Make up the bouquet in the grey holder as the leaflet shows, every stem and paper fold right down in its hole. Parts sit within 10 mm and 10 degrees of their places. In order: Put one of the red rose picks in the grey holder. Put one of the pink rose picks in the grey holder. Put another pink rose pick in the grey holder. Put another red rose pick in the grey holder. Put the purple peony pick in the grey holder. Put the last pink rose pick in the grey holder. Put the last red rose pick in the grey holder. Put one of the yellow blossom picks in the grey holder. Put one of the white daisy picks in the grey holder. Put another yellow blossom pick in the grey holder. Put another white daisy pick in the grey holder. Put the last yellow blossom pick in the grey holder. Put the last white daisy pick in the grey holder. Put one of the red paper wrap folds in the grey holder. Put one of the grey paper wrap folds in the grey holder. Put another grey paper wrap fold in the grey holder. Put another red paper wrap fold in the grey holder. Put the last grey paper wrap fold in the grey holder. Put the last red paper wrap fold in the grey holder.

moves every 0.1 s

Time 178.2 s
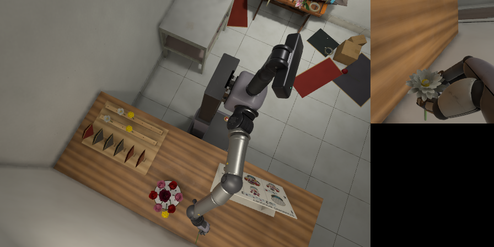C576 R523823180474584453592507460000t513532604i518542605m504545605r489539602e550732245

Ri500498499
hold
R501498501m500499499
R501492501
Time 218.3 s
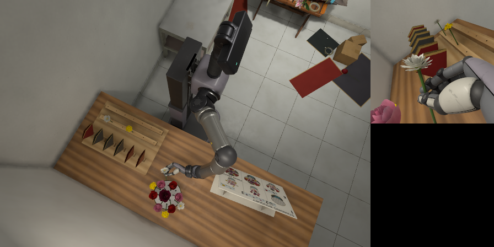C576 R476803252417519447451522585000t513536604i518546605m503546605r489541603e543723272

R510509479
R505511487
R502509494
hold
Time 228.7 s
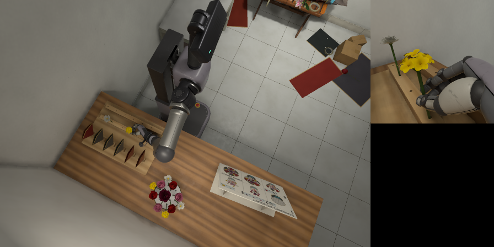C576 R417835320415552494484486598003t513533605i517548606m503548605r489545603e478750278

R501497500t500501499i500499499m500495500
R501493500t500505499i500495499m501500500r500497500
R501487500t500509497i500492498m501500499
R501480500t501513496i500491498m500499499
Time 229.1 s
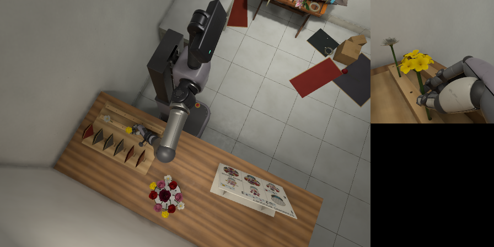C576 R418833319415553494484486598000t513534605i518547606m504546605r489541602e480749277

R501476501t501512496m500498499
R501474501i499492497
R501476501500501500500i499491497
R501481501
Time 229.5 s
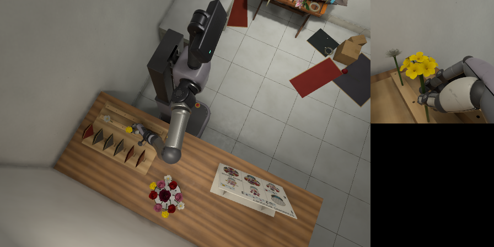C576 R418826319415553494484486598000t512535605i518546606m503546605r489540602e487744276

R501487501
hold
hold
hold
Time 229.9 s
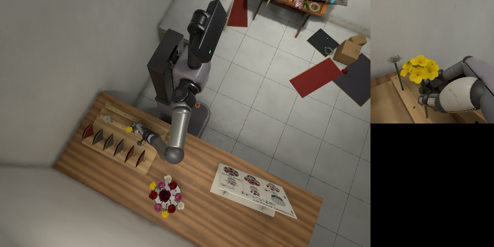C576 R418823320415553494485486598000t512535605i519546606m503546605r489540602e489742276

Rt504510496i499493497m500496498
hold
hold
R502489500e506491500
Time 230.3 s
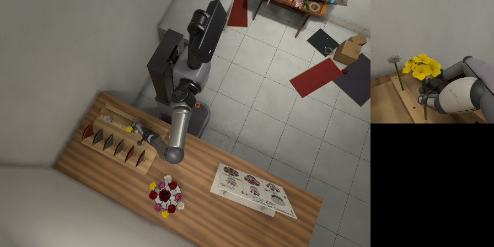C576 R418823320415553494485486598000t513535605i519546606m503546605r489540602e489742276

R505478500e516484500
R513466499e527473502
R523458497
R537457491
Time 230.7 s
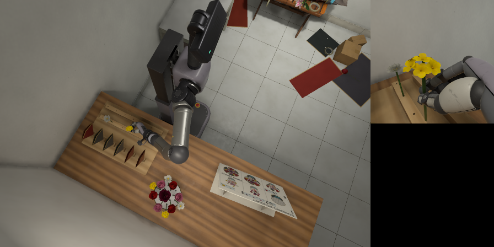C576 R421814319415553494484486598000t513535605i519546606m503545605r489540602e496735276

R548458485
R555463478
R559467473
R560471468
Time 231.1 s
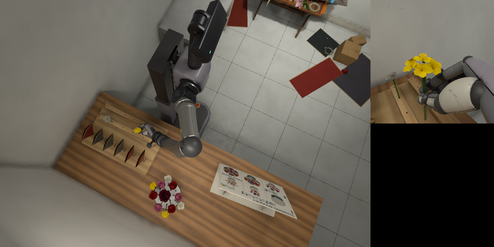C576 R437802313415553494484486598000t513535604i519546606m503545605r489540602e509718283

R560474465500499500500
R560476462500497500500
R560478460499493500500
R559480458499490499500
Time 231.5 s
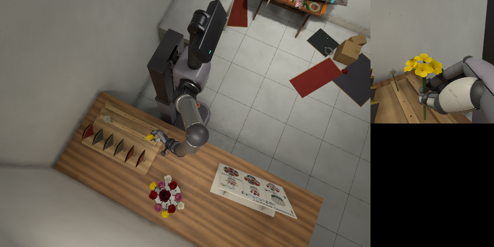C576 R455794301416553491481487597000t513536604i519546606m503545605r489540602e514706292

R558481457498486499500
R556483456497482499500
R555485455496479499500t504509497
R551488457496477500500
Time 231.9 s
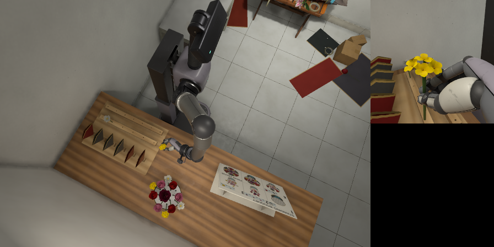C576 R473789286419553475465490593000t513535604i519546606m503545605r489540602e520701299

R547490458496476502500
R543493459496475503500
R539496459495475505500t502507498i499494498m500501500
R536499458496475507500t501506498
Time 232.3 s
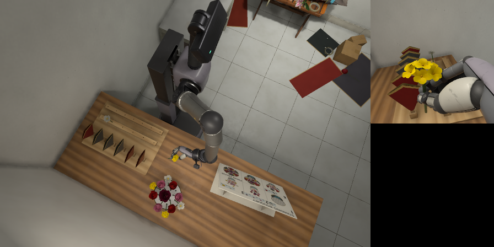C576 R487786272427550453442492581000t514536604i519546606m503543604r489540602e528701302

R533502456496475508500
R530508452497476510500t502507498
R527513448497477510500t503507498
R522522446498479510500i499493498m500499500
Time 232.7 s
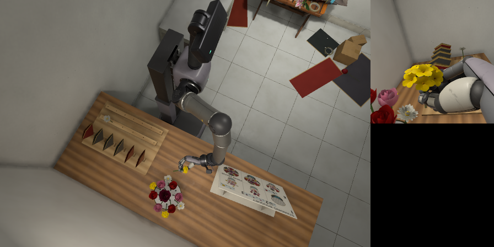C576 R498788256438541433424488564000t513536604i518546606m503544604r489540602e537709302

R515529447499481510500t504508497
R507535453500484508500t504509497i498492497
R499538462500487506500
R494536474500490505500
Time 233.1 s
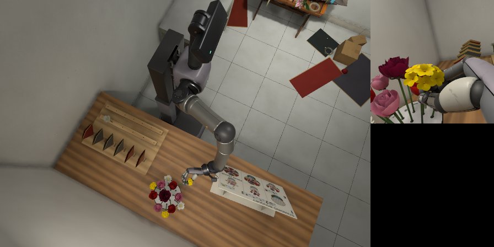C576 R502798240447535422415480549000t513536604i517546606m503543604r489540602e543724296

R490533483499493503500i500493497
R490526490
R491519495500498501500t503507498i500494498m500501500
R494511498t503506498
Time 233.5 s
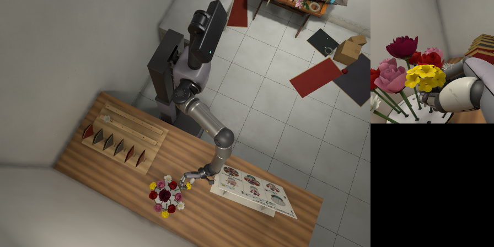C576 R499807235451533419413478544000t513537604i518545606m503544604r489540602e544734292

Rt502504499i499495499m500502501
Rm500501501
Ri499494498
hold
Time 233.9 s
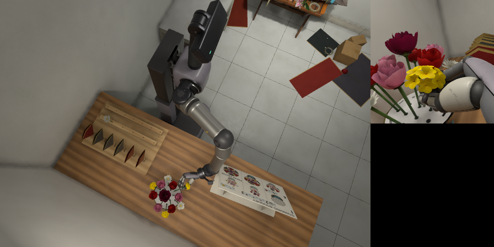C576 R498809235451533419413478544000t512536605i518546606m503545605r489540602e544735292

Rt503506498
R501500501t503507498
R509506504m500499500
R517512507m500499499
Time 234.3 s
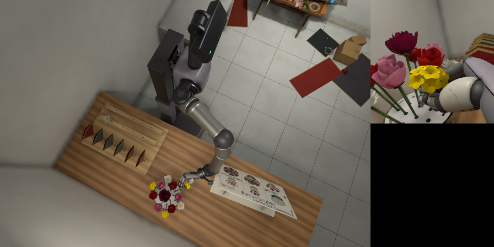C576 R499809235451533419413478544000t512536605i518546606m503545605r489540602e544736292

R516511507
R510508505
R501506501
R495507499t502505498m500501500
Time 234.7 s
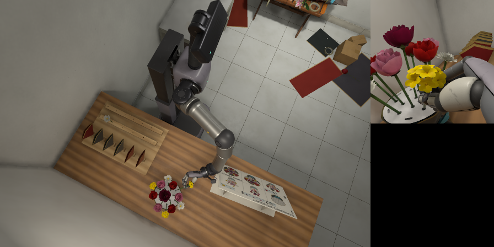C576 R503812236451533419413477544000t512536605i518546606m503544604r489540602e546739292

R492508497
R491508497i500495498
R487508496
R484508495t503506498
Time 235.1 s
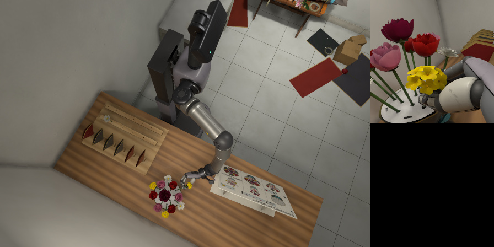C576 R500815235451533419413477544000t512536604i518545606m503545604r489540602e545742291

R481508494
R481507494i499494498m500499500
R484506495
R488505496m500500501
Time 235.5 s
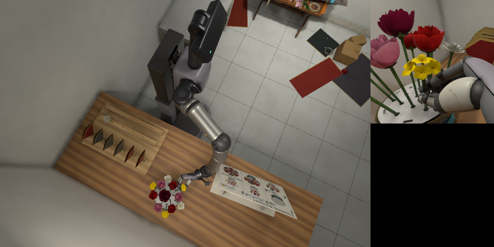C576 R495818233451533419413478544000t513536604i518547606m503543603r489540602e543744289

Ri499492497m500501501
Rm500502501
Rt501506498
hold
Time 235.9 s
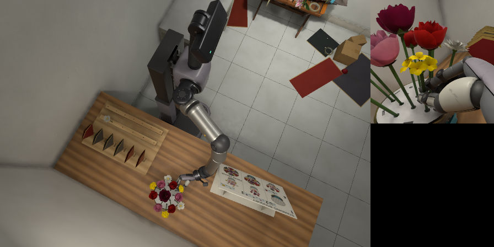C576 R493819232451533419413478544000t514536604i518547606m503542603r489540602e542745288

hold
Rt501503499i499496499m500501501
R500499502t501500500i500499500m500500501
Rt500498500i500501500m500502500r500502500
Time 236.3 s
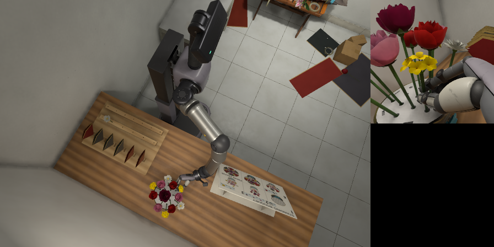C576 R493819232451533419413478544000t514535605i518548607m503542603r489540602e542745288

R501498503t500497500i500502500m500503500r500503500
R504496507t500496500i500504499m500505500r500505500
R506494512t500491500i500508499m500511501r500512500
R511492519t499489500i500510498m500515502
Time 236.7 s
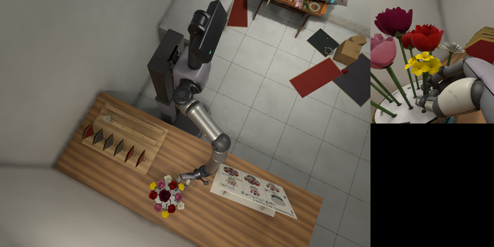C576 R494818234451533419413478543009t514529605i519553606m503549603r489548602e543744289

R514488526i499508499m500514502r501509500
R512482533i499503500m500505502r500507500
R505476538500501500500i499499501
R491475545500503499500i500498500r500503500e509469516
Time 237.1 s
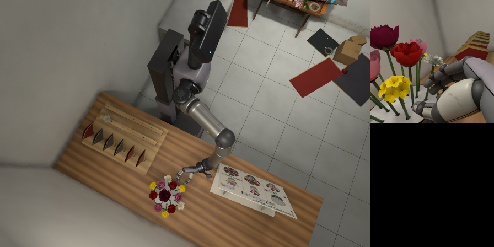C576 R497812244451533419413478544023t513523605i518558606m503558606r489557602e546738293

R478476551500506499500
R467481556500508498500
R460486557500510498500
R455492556500512498500
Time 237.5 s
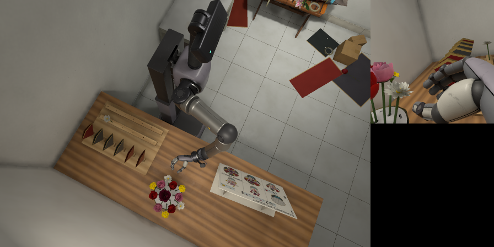C576 R487807261446535423416480550022t513522605i518557605m503557606r490557602e547729297

R452496555500513498500
R449500553500515497500
R447503551500517497500
R446506549500519496500
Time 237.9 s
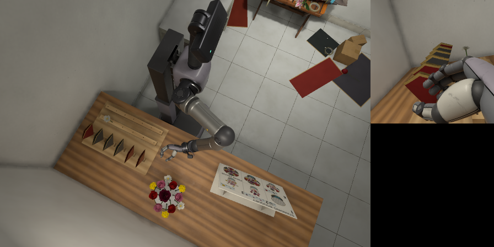C576 R470807278435537433425482563022t513522605i518557605m503557606r490557602e544729294

R445509547501520496500
R445510545501522495500
R445512545501523495500
R445512544501524495500
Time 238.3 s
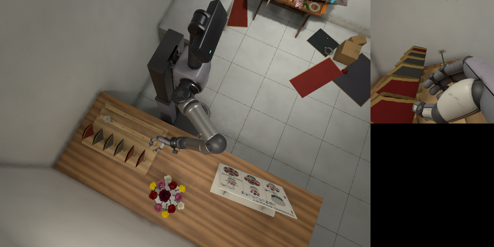C576 R452811292424541450440485579022t513522605i518557605m503557606r490557602e536734286

R445513543501525495500
R446513542501525495500
R446513542501526495500
R445512542501525495500
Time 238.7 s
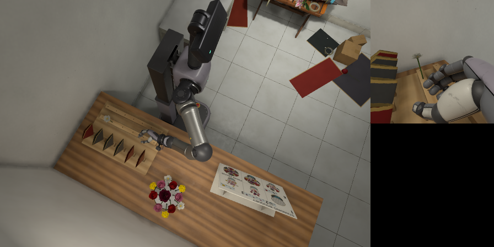C576 R435816306415545473463487592022t513522605i518557605m503557606r490557602e521740278

R444512543501524495500
R443511543501522495500
R442511543501520496500
R441511543501517497500
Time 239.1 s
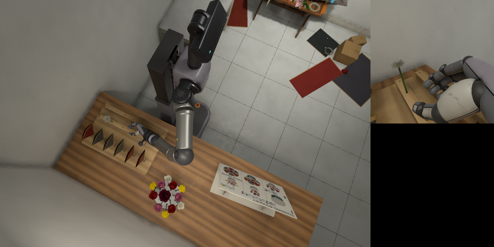C576 R416820320414550494486487598022t513522605i518557605m503557606r490557602e500745274

R441512542500514497500
R443514540500512498500
R445516537500509498500
R451520529500507499500
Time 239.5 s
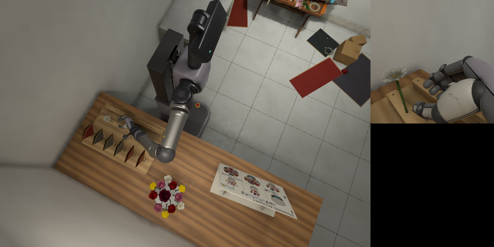C576 R398825332415552506499486599022t513522605i518557605m503557606r490557602e479752278

R456523521
R463522513500503500500
R469520508
R476515505
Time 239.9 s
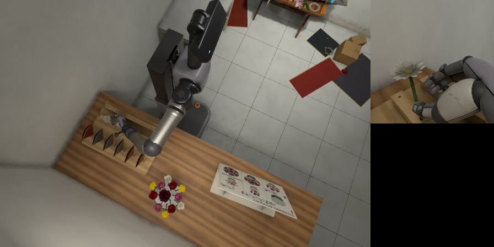C576 R386832337415552509502486599022t513522605i518557605m503557606r490557602e463756285

R483511503
R490506502
hold
hold
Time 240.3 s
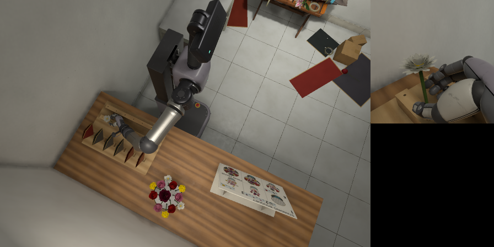C576 R382834337415552509502486599022t513522605i518557605m503557606r490557602e458758289

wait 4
R502499499
hold
hold
hold
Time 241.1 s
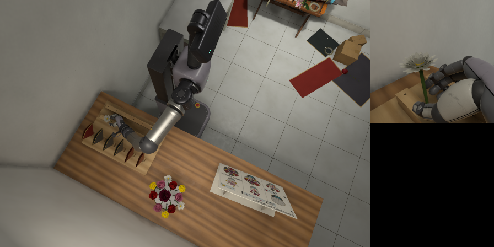C576 R382835337415552509502486599022t513522605i518557605m503557606r490557602e458758289

hold
Rt500505500i500496500m500494500r500495500
hold
Rt500505500i500496500m500494500
Rt500505500i500496500m500494499r500495500
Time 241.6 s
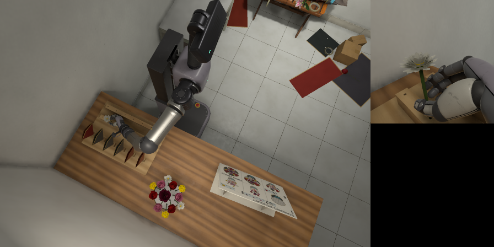C576 R382835337415552509502486599013t513527605i518553605m503551606r490552602e458758289

Rt500505500i500496500m500494500r500495500
Rt500505500i500496500m500494500r500495500
Rt500505500i500496500m500495500r500495500
Rt500505500i500496500m500495500r500495500
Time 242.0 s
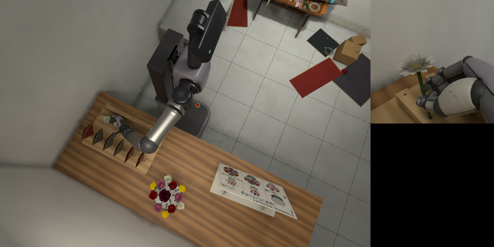C576 R382834337415552509502486599002t513532605i518548605m503545606r489546602e458758289

Rt500505500i500495500m500499499r500495500
Rt500500499m500500499
Rt500506498i500498499m500497498r500496500
Rt500510496i499496498m500495498
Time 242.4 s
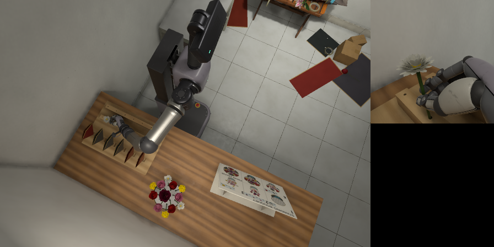C576 R382834337415552509502486599000t513533605i518547606m503545605r489542602e458758289

R501497500t500508498i499498499m500496499
R502493501i499497499
R501486501
R501480501t501506498i500496498
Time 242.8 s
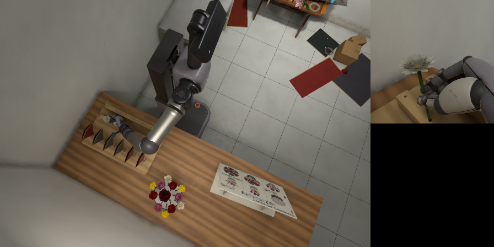C576 R382832337415552509502486599000t513534605i517548606m503544606r489540602e459757288

R501476500
R502474500
R501476500
R501480500
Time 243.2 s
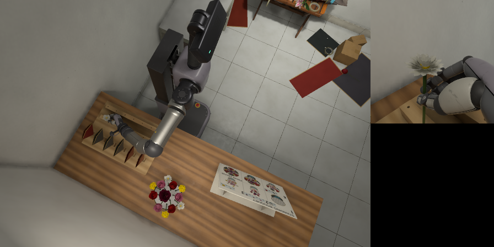C576 R382825337415552509502486599000t513534605i518547605m503544606r489540602e465755284

R501487501
hold
hold
hold
hold
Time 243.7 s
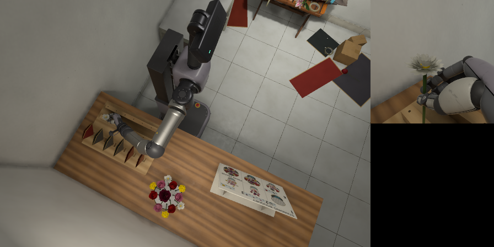C576 R382823337415552509502486599000t513534605i518547605m503544606r489540602e467754283

R502489500
R502477499
R502464496500498500500
R503455492499496500500
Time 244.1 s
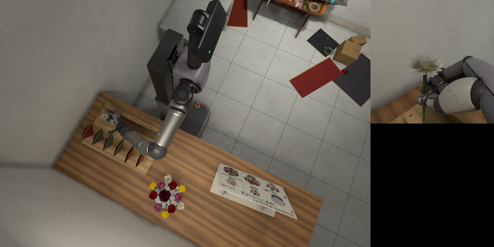C576 R382817336415553509502486599000t513534605i518547605m503544605r489540602e471754281

R504447482498493499500
R505443471497489499500t499506498m501498499
R507446458497485498500t499507497i500496499
R509452450496482498500t499506498
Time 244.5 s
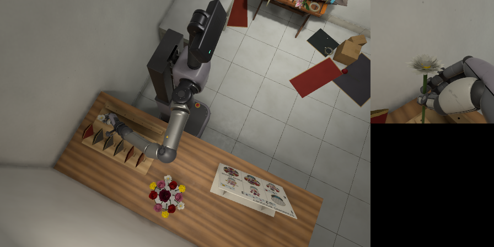C576 R384801328416554499491489599000t513534604i518547605m503544606r489540602e482748277

R511461443496480498500t500507498m500498499
R511468440495478498500t500506498
R511475439495476497500
R510481441495475497500t501505498
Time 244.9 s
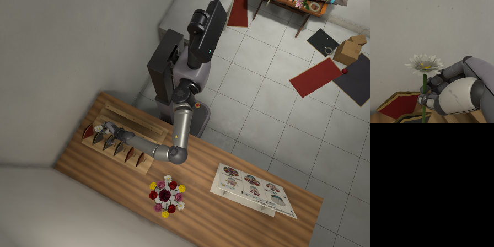C576 R387790309420556477469494595000t512535604i518547605m503544606r489540602e495740275

R509485444496475497500
R509489448496475497500t501506498
R509491451496475498500t500505498e519515499
R509492454495474498500e514516499
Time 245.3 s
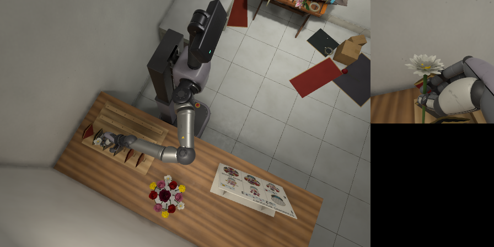C576 R390786291431557454444499583000t513534604i518547605m503544606r489540602e503742275

R509493455495474498500
R509493457496474498500
R510494458496474498500t501505499
R511495460496474498500
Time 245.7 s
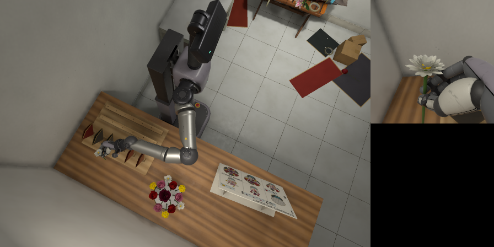C576 R393785276449556435423504564000t512534604i518547605m503544606r489540602e505746275

R512495462496474498500
R512495463497474498500t501507498
R513495464497474497500t501506498
R514495465497474497500
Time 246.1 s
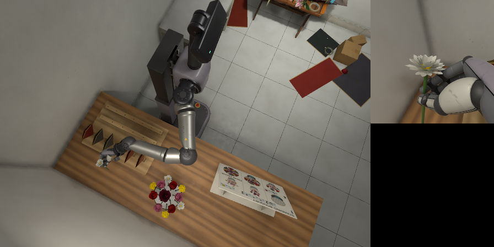C576 R397783263471554421409509540000t513535604i518547605m503544606r489540602e504749274

R516496467497474497500
R517496467497474498500t501505498
R518497468497474498500
R518497468497474498500
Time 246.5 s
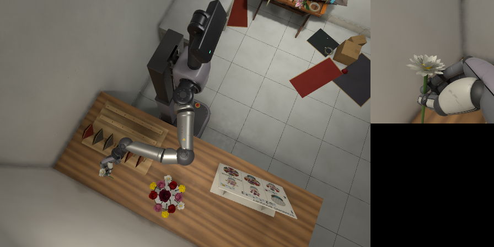C576 R403783252495552415402512513000t513534604i518547605m503544606r489540602e501749274

R519497470497475497500
R520497470497475497500
R522497471498474497500
R523498470498474497500
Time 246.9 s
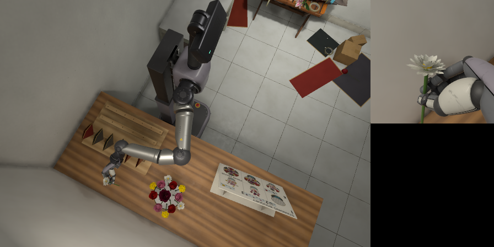C576 R410782242521550416402515485000t513534604i518547605m503544606r489540602e497749274

R524498471498474497500
R525498471498474497500
R526499471498474497500
R528499470498474497500
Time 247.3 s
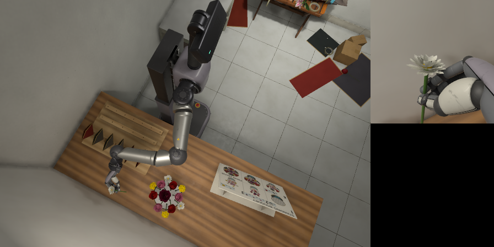C576 R418782233545547424411518458000t513534604i518547605m503544606r489540602e492749275

R529500469498475497500
R532501468498475497500
R535504467498475497500
R539507466498475496500
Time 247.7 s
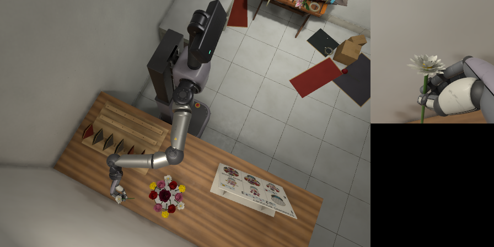C576 R428782223566544439427520435000t513534604i518547605m503544606r489540602e489749275

R543514466498475496500
R546521470498477496500
R543528479498480497500
R538533489499483498500t502506498i499496498
